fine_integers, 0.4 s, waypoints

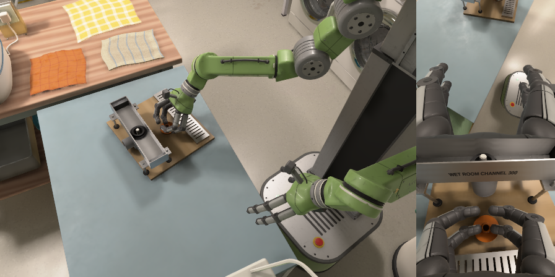R 516 -413 34, 71 -2 -71, -2 -100 0, 12, tips 18 -16 131, 18 12 131, -18 15 132, -18 -15 132. L 432 16 162, 19 -57 -80, -96 -27 -4, 126, tips 18 74 147, 18 -74 147, -18 -74 147, -18 74 147. Base. Camera 761 211 916, -32 -47 -82, -82 57 0
51562,-41299,3394,28921,-270,12013,1183,1843,-1554,13074,1842,1229,13073,-1842,1511,13162,-1842,-1487,13159,43205,1594,16194,21231,-16360,7533,12610,1842,7401,14657,1842,-7408,14653,-1842,-7408,14653,-1842,7409,14653,0,0,0

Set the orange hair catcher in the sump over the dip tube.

51542,-41284,3316,28926,-267,12007,0,1843,-918,13081,1842,441,13079,-1842,1547,13030,-1842,-1525,13027,43216,1588,16180,21225,-16352,7531,12610,1842,7402,14656,1842,-7410,14652,-1842,-7410,14652,-1842,7410,14652,6,2,0
